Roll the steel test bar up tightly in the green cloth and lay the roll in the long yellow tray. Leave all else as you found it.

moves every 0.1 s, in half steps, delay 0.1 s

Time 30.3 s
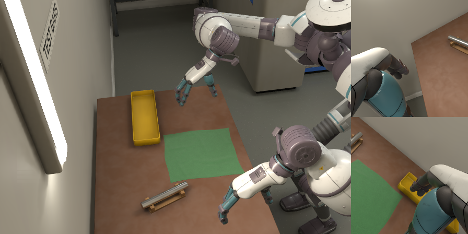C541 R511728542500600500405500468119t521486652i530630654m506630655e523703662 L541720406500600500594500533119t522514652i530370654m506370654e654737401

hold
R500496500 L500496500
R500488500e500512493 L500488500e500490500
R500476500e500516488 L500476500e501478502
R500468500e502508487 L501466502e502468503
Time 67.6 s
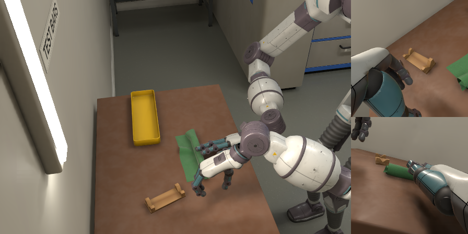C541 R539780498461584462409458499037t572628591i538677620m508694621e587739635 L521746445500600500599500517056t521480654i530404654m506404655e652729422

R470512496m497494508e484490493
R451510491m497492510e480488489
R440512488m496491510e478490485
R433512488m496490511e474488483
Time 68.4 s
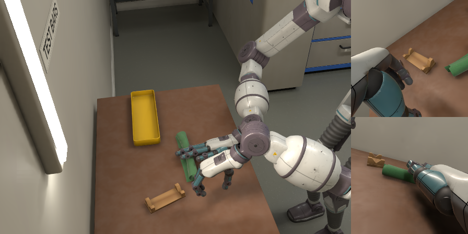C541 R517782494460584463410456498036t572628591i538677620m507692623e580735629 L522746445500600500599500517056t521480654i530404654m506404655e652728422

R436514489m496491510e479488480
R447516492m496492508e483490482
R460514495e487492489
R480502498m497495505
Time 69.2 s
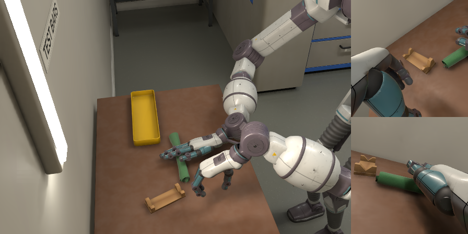C541 R503777493462585463409459498032t572628591i538677620m503684632e573731626 L521746445500600500599500517056t521480654i530404654m506404655e652729422

R483426547514496488500m502504495e459442545
R479424560517496486500m502503496e459434549
R478422561518494483500e461430548
R479426556516494484500e464434542
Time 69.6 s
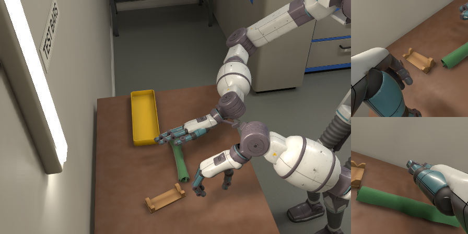C541 R500761504471591471406467493035t572628591i538677620m506689626e565720634 L521746445500600500599500517056t521480654i530404654m506404655e652729422

R484440548514496485500e471444533
R489456537512498489500e478458522
R492468523508498493500
R497488511
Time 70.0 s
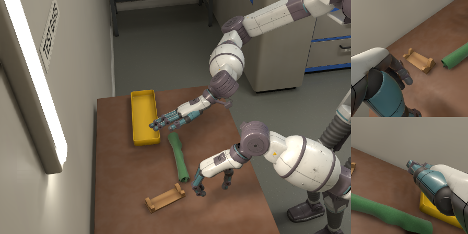C541 R497750513480595478404477488035t572628591i538677620m506690626e559708641 L521746445500600500599500517056t521480654i530404654m506404655e652728422

R498494504
hold
hold
Rt501500500
Rt513491505i499494507m500497503
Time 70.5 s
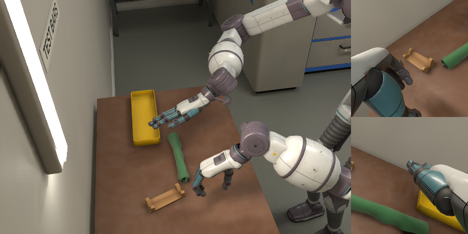C541 R497749514480596479403478487035t572628591i538677620m506690626e559706642 L521746445500600500599500517056t521480654i530404654m506404655e652728422

Rt527461525i496484517m500486513
Rt516425546i494466527m499470521
Rt475399554i494466523m499455522
Rt430399536i496477513m500460514
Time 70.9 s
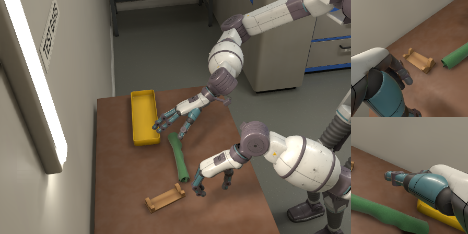C541 R497749514481596479403478487065t597573628i533650644m506666644e559706642 L521746445500600500599500517056t521480654i530404654m506404655e652728422

Rt438436515i498486506m500474507
Rt459468499m500488502
Rt485487497i500498501
R500500500502500499500t492499499i500498501m500497500 L498500501t500496500i500502500m500502500
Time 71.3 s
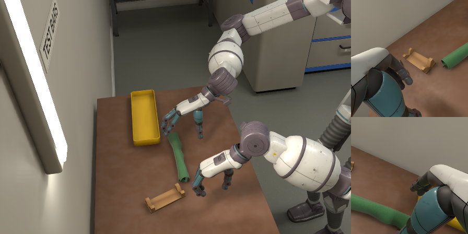C541 R497749514480596479403478487119t526491654i530630654m506631655e559706642 L521746445500600500599500517056t521480654i530404654m506404655e652728422

R497500506502500496500t497506500i500495501m500495500 L490502510i500501500m500501500
R490500515506500494500t499510501i500492501m500492500 L478502522t500492499i500503500m500502500
R481500527509498492500t500511501i500492500m500490500 L461502541t500499500i500501500
R476500535512498489500t500508500i500496498m500489500 L446502554t500499500i500501500
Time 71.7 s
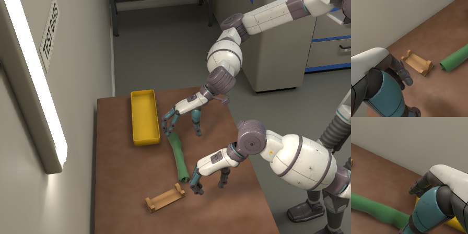C541 R496749516483597482403481486105t522496653i529619657m506623654e558705642 L518746448500600500599500517048t521474653i530406655m506405655e649729423

R469500543514498485500i500497498m500489500e483466510 L436504565t500502500i500502500m500502500
R469498546518498483500t500492498i500496499m500490500e481462507 L432504570
R471498542517498486500t499486498i500493500m500490500e484468505 L434502566i500501500
R476498535514500488500i500491500m500490500 L442500556
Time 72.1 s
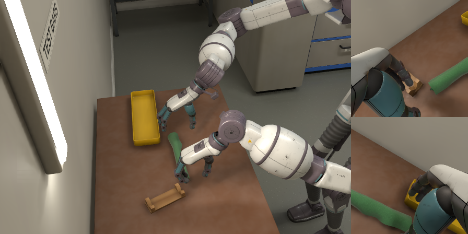C541 R490749526494600493402493483094t522497654i529614655m506610654e555699644 L505747462501600500599499517048t521476653i530408654m506407655e636730433

R481500527511500491500i500490500m500489500 L459504542
R487498517508500493500i500489500m500489500 L472502528
R493498508i500489500m500495500 L487500514
Ri500490500m500495500
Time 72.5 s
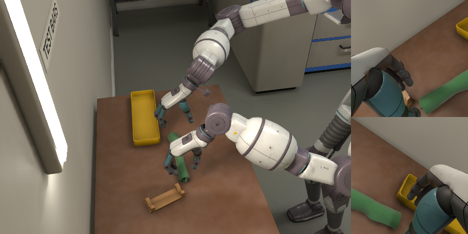C541 R487749531500600500401500483088t521490653i529600655m506596655e553695644 L497748470500600500599500517048t521476653i530408654m506408655e626729440

Ri500495500
Rt500503501i500499500m500499500
Rt501509502i500497499m500498499
Rt500503500i500499500m500499500
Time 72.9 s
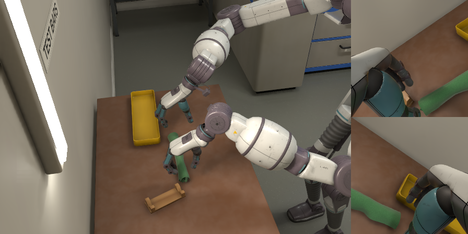C541 R487749531500600500401500483081t521492653i529593655m506593654e553695644 L497747470500600500599500517048t521476653i530408654m506408655e626729440

Rt500504499
Rt500504499
Rt500508500
Rt500510500
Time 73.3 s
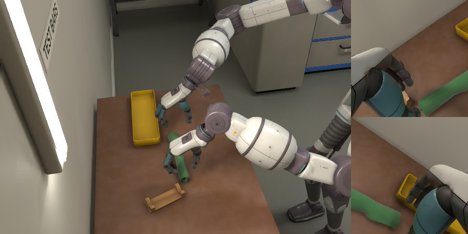C541 R487749531500600500401500483073t521499653i529592655m506592654e553695644 L497747470500600500599500517048t521476653i530408654m506408655e626729440

Rt500511500
Rt500511500
Rt500511500
Rt500511500
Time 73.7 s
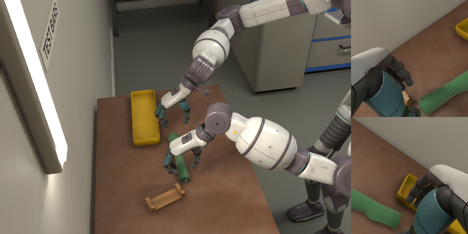C541 R487749531500600500401500483060t522512654i529592655m506592654e553695644 L497747470500600500599500517048t521476653i530408654m506408655e626729440

Rt500502500i500499500
Rt500506499i500495499m500498499
R502506499500498500500t500503500i501500500m500501500 L503506501
R507520492t500502500i501500500m499500500 L507520505500498500500
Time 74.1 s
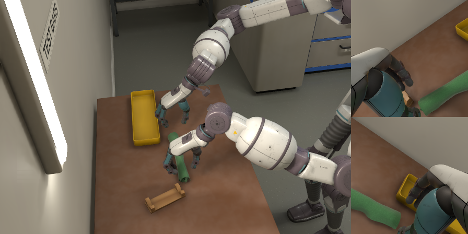C541 R487749531500600500401500483049t522521653i529590654m506591654e553695644 L497747470500600500599500517048t521476653i530408654m506408655e626729440

R511536487500498500500t500502500i500503500m500501500 L513536511500496500500
R512548481500496500500 L515548514500496500500
R509550483500496500500i500501500 L512550514500496500500
R506546490e504514491 L508546509
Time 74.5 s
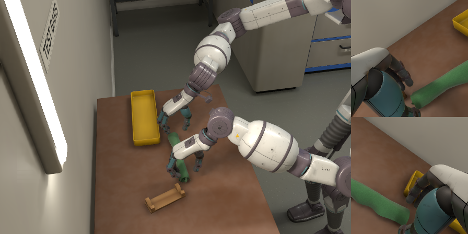C541 R489757528500600500402500480049t522523653i530592654m506592654e554698643 L499755473500600500598500520048t521476653i530408654m506408655e629732442

R502538496 L505538504
R502532499 L503532501
R502526499 L500528500
R500514500 L500516500
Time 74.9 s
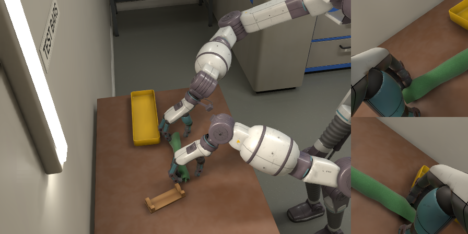C541 R490764527500600500402500480049t522523653i530592654m506592654e555701641 L500763474500600500598500520048t521476653i530408654m506408655e632735444

L500504500
Rm500501501
Rt500503500i500498500m500498501 Lt500498500i500502500m500503500
Rt500505500i500496500m500496500 Lt500495500i500504500m500505500
Ri500496500m500495500 Lm500505500
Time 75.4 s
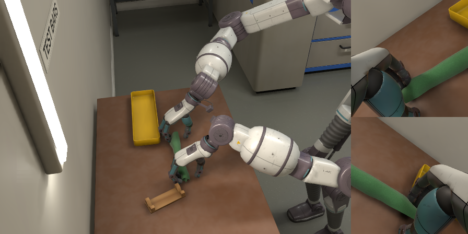C541 R490765527500600500402500480048t522524653i530592654m506591654e556702641 L500764474500600500598500520047t521476653i530408654m506408655e632736444

Rt499504500i500496500m500495500 Lt500495500i500505500m500505500
Rt499504500i500496500m500496500 Lt500495500i500505500m500505500
Rt500504500i500496500m500496500 Li500505500m500505500
Rt500504500i500496500m500496500 Lt500495500i500505500m500505500
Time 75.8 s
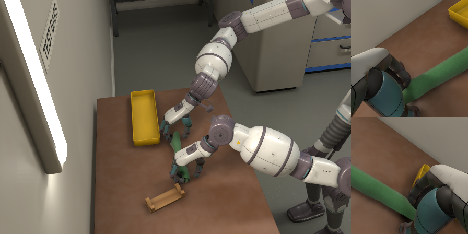C541 R490765527500600500402500480038t521528653i530587654m506585654e556702641 L500764474500600500598500520038t521472653i530412655m506415655e632736444

Rt500505500i500495500m500496500 Lt500495500i500505500m500505500
Rt500505500i500495500m500496500 Lt500494500i500506500m500505500
Rt500505500i500495500m500496500 Lt500494500i500506500m500505500
Rt500505500i500495500m500496501 Lt500494500i500507500m500505500
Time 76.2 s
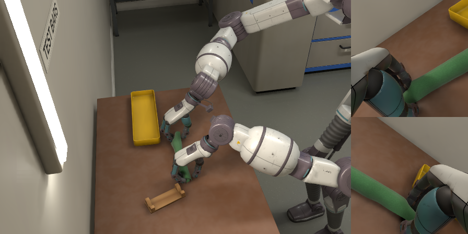C541 R490765527500600500402500480029t521532653i530583655m506580654e556702641 L500764474500600500598500520028t521467654i530416655m506422655e632736444

Rt500506500i500495500m500496501 Lt500494500i500507500m500505500
Rt500506500i500494500m500495500 Lt500494500i500508499m500505500
Rt500505500i500494500m500494500 Lt500494500i500509499m500505500
Rt500506500i500493500m500495500 Lt500494500i500509499m500505500
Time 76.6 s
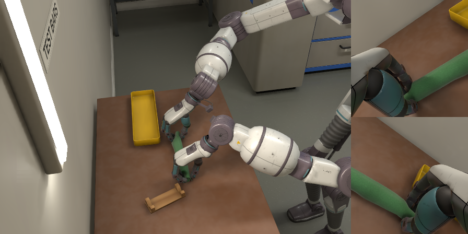C541 R489765527500600500402500480018t522539654i530578655m506575655e556702641 L500764474499600500598501520015t521460654i530421656m506428655e632736444

Rt500506500i500493500m500495500 Lt500494499i500507499m500506499
Rt500506500i500492499m500495500 Lt500493499i500507499m500506499
Rt500506500i500496499m500495500 Lt500492499i500507499m500505500
Rt500507499m500494500 Li500502499m500504500
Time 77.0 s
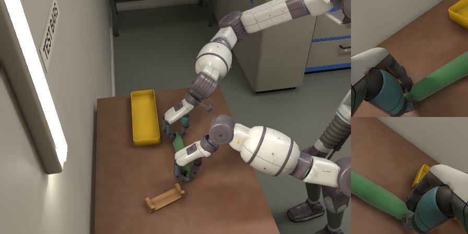C541 R489765527500600500402500480006t522544654i530572656m506568655e556702641 L500764474500600500598500520005t521456654i530428655m506435654e632736444

Rt500508499m500494500 Lt500494498i500505498m500501499
Rt500509499 Lt501485495i500511497m500504498
Rt500511497i500491498m500497498 Lt502477492i500517495m500506497
Rt501520492i500485495m500494496 Lt502474490i499518493m501507496
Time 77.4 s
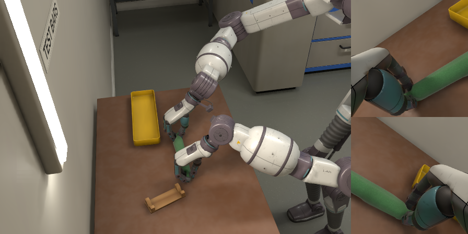C541 R489765527500600500402500480000t522547655i530572656m506563655e556702641 L500764474500600500598500520000t522453654i530430655m506438654e632736444

Rt502528488i499479492m500491495 L500506500m501506497
Rt502527489 Li499518493
Rm501492496
hold
